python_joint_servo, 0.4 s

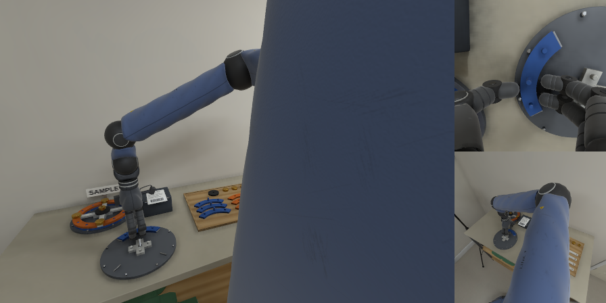R joints 95 -2 -119 79 -62 7 -8, 786 173 22, 4 0 -100, -100 -1 -4, 30, tips 0 -28 159, 15 25 161, -15 25 161. Torso joints 822. Base. Camera 64 229 491, 82 -51 -26, -53 -85 -1
arm.servo_j([1.654, -0.032, -2.085, 1.383, -1.074, 0.124, -0.141])
arm.gripper.move(0.030)
arm.move_thumb(0.000, -0.028, 0.159)
arm.move_index(0.015, 0.025, 0.161)
arm.move_middle(-0.015, 0.025, 0.161)
torso.move(0.822)
base.move(0.000, 0.000, 0.000)

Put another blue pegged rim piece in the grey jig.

arm.servo_j([1.713, 0.041, -2.057, 1.477, -1.103, 0.143, -0.093])
arm.move_thumb(0.000, -0.027, 0.159)
